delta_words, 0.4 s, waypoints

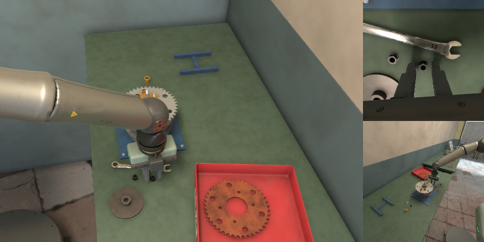R -41 756 519, 0 100 0, 95 0 31, 22. Camera 777, 3 73 69, 100 -4 0

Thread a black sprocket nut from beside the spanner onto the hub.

R down 5 tipaway 0 close 22
